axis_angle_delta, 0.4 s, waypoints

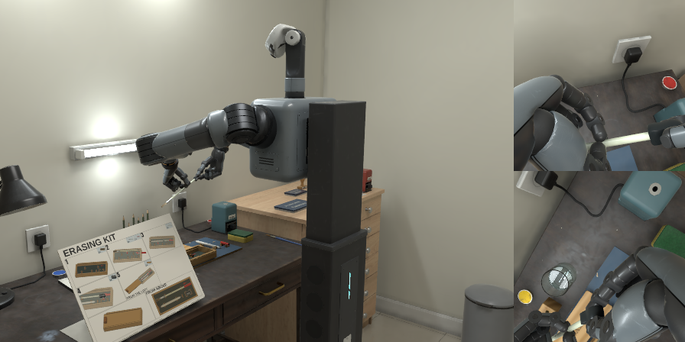R 606 -104 285, 13 88 -45, 8 -46 -88, 0, tips 15 38 123, 24 54 124, 6 45 63, -14 43 57. L 617 -39 243, -34 -58 -74, -90 -3 43, 0, tips 17 -37 108, 24 -51 110, 6 -45 63, -14 -43 56. Base. Camera -901 1301 696, 64 -75 -19, -76 -65 0

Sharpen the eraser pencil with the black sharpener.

right position: -0.2 0.4 -0.1; rotation: 0.11 0.90 -0.42 19.0; gripper: 0.0; thumb: 0.6 1.5 -0.5; index: -0.1 -1.3 -0.6; middle: 0.0 0.0 0.0; ring: 0.0 0.0 0.0
left position: 0.0 -0.2 0.2; rotation: -0.41 -0.77 -0.49 0.3; thumb: 0.8 -2.2 -1.1; index: -0.1 2.4 -2.6; middle: 0.0 0.0 0.0; ring: 0.0 0.0 0.0
base: 0.0 0.0 0.0
